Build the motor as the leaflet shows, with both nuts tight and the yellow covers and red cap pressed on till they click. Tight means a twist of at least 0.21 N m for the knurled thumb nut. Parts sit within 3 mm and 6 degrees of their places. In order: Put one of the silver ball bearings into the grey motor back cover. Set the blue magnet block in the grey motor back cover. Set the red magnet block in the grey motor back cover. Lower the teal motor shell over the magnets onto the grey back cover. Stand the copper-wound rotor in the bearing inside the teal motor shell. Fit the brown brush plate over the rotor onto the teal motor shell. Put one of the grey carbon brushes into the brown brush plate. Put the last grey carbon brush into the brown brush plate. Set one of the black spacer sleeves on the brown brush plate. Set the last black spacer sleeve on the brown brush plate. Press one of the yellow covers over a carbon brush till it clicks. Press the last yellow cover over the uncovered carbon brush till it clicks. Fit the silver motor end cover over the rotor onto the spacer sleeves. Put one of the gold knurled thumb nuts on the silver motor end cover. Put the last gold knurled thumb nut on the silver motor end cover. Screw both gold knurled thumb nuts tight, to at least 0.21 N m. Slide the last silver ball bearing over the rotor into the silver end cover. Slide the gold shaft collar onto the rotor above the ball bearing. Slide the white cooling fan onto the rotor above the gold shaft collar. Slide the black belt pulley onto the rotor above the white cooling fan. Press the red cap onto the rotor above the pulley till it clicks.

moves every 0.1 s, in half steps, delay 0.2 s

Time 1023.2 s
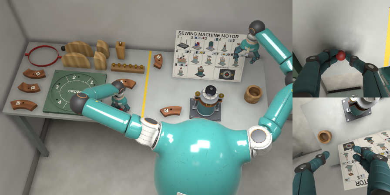C559 R624843515500600500406500535060t500461646i512538647m488538647e660800452 L455914481500600500594501465017t500517645i512484647m488483647e421812431

Lt500492497
L500498500
L500484500m500508497
L502468500t500491497
L514458500i500507498
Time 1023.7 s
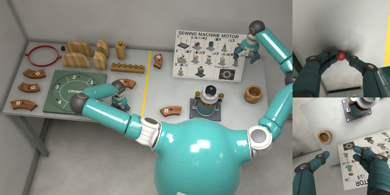C559 R624843515500600500406500535060t500461646i512538647m488538647e660800452 L455913481500600500594500465017t500517645i512484647m488483647e421812431

L530456501
L557452502
L579446503
L591446502
L593448502
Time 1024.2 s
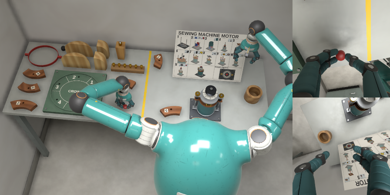C559 R624842515500600500406500535060t500461646i512538647m488538647e660800452 L467900481500600501594501465016t500517645i512484647m488484647e422809432

L595450502
L595450501
L595452502e540510568
L595452502
L595452502498502502500
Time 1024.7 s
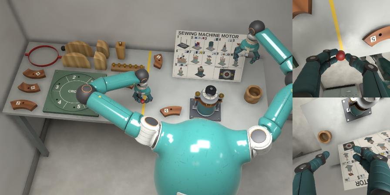C559 R624843515500600500406500535060t500461646i512538647m488538647e660800452 L490887482500600501594500465016t500517645i512485647m488484647e427813443

L597454501
L597454503500500500500
L595456503
L597456501e583488561
L597456501e589482556
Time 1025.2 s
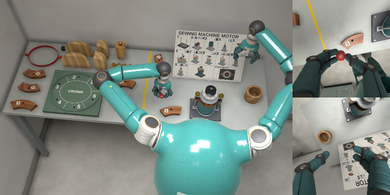C559 R624843515500600500406500535060t500461646i512538647m488538647e660800452 L517874482499600500593501465016t500517645i512485647m488484647e443815463

L597456501e592482548
L597458501e593482542
L599454503
L599460501
L599458503
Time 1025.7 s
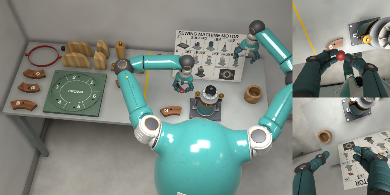C559 R624842515500600500406500535060t500461646i512538647m488538647e660799452 L543862483499600500594501465016t500517645i512485647m488484647e468810478

R500498500 L599460503
L597466501
L591472502
L571484502
L546498501
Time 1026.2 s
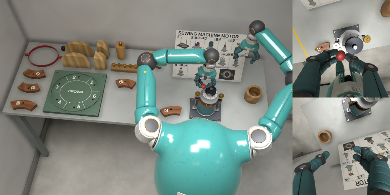C559 R624842515500600500406500535060t500461646i512538647m488538647e660799452 L570852483499600500594501465016t500517645i512485647m488484647e495805482

L522512500
L506522501
L500516500
hold
L500500500
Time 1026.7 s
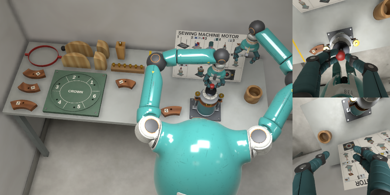C559 R624842515500600500406500535060t500461646i512538647m488538647e660799452 L579853484499600500594501465016t500517645i512485647m488484647e506804482

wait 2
L500502500
L500506498
L500510498
L500510498
L500508500
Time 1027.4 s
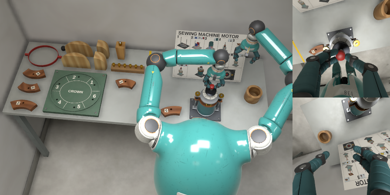C559 R624842515500600500406500535060t500461646i512538647m488538647e660799452 L579854483499600500594501465016t500517645i512485647m488484647e506806482

L500510500
L500510500
L500510500
L500510500
L500510500
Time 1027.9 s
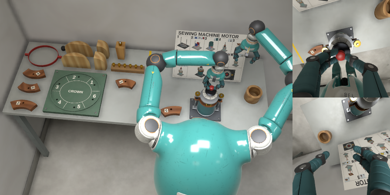C559 R624842515500600500406500535060t500461646i512538647m488538647e660799452 L579857483500600500594501465016t500517645i512485647m488484647e506807482

L500508500
hold
hold
Lt500484493i500513495m500513495
L500502500500500502500t500473486i500521490m500522490
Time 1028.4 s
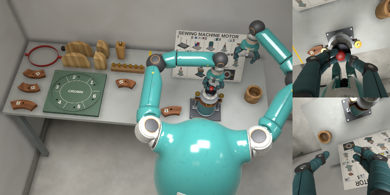C559 R624842515500600500406500535060t500461646i512538647m488538647e660799452 L579858483500600500594501465016t500517645i512485647m488484647e506808482

L500506500t500468482i500525488m500526488
L500510500i500524488
L500514500m500526488
L500516500t500470483
L498520500
L498522500
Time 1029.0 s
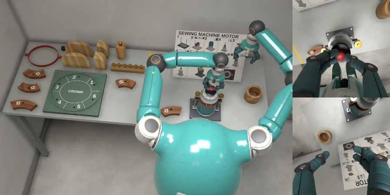C559 R624842515500600500406500535060t500461646i512538647m488538647e660799452 L579859483499600501594501465014t500516644i512486646m488484646e506808482

hold
hold
hold
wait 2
L498508500
L498500500t500476488i500518492m500519492
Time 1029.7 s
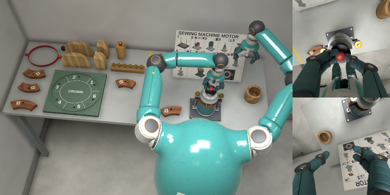C559 R624843515500600500406500535060t500461646i512538647m488538647e660800452 L579860483499600501594501465013t500515644i512486646m488485646e506808482

L498500500t500492497i500506498m500507498
Lt500501500i500499500m500499500
Lt500502500i500498500m500499500
L500502500t500502500i500497500m500497500
Lt500503500i500496500m500496500
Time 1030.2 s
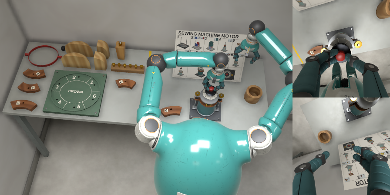C559 R624842515500600500406500535060t500461646i512538647m488538647e660800452 L579859483499600500593501465017t500518645i512484646m488483646e506808482

L500498500t500506500i500493500m500494500
L500484500t500506500
L498468500t500503500
L488464501m500499500
L472468505
L445470508
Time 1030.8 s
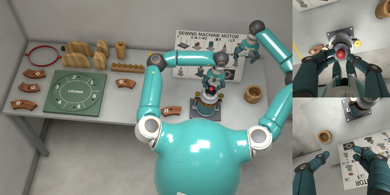C559 R624842515500600500406500535060t500461646i512538647m488538647e660799452 L579855483499600500594501465031t500524645i512477646m488476646e506805482

L421474511
L405480513
L399484511
L401486511
L401486513e407494476
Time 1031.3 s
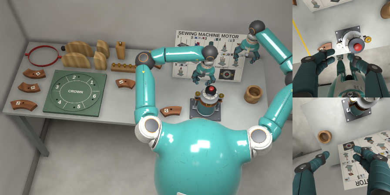C559 R624842515500600500406500535060t500461646i512538647m488538647e660799452 L562848485499600501594501465031t500524645i512476646m488476646e490803482

L399490513e406494470
L399490513e412500466
L401490513e415500459
L403488513
L409494512
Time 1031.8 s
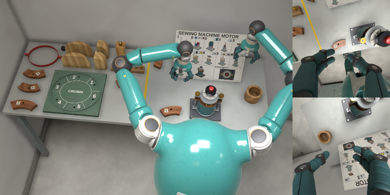C559 R624842515500600500406500535060t500461646i512538647m488538647e660799452 L532844489499600501594501465031t500524645i512476646m488476646e459802472

L419496511
L440494507
L460496504
L482498502
hold
